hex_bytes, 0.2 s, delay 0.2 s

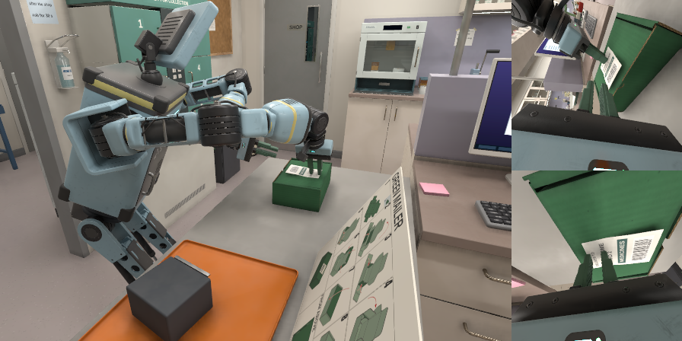R 201 410 946, 17 92 34, -93 4 36, 17. L 61 361 997, 95 26 -15, -26 97 3, 12. Base. Camera 506, 0 40 92, 100 1 0

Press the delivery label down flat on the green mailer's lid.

81C9577C280080080083B6456DB8066DC7FD7FD8B0800800800
